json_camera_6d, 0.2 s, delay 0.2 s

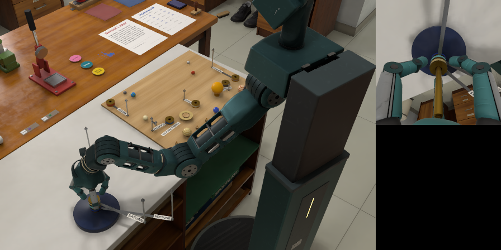R -297 229 1325, -2 73 68, 98 14 -12, 47, tips 0 -32 152, 28 16 153, -28 16 152. Base. Camera 1167, 2 -73 -69
{"arm": {"position": [-0.297, 0.229, 1.325], "rotation": [0.179, -0.669, 0.721, 0.984, 0.138, -0.116], "gripper": 0.047, "thumb": [0.000, -0.032, 0.152], "index": [0.028, 0.016, 0.153], "middle": [-0.028, 0.016, 0.152]}, "base": [0.000, 0.000, 0.000]}

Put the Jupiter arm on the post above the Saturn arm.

{"arm": {"position": [-0.297, 0.182, 1.282], "rotation": [0.179, -0.669, 0.721, 0.984, 0.138, -0.116], "gripper": 0.049, "thumb": [0.000, -0.032, 0.152], "index": [0.029, 0.016, 0.153], "middle": [-0.028, 0.017, 0.152]}, "base": [0.000, 0.000, 0.000]}
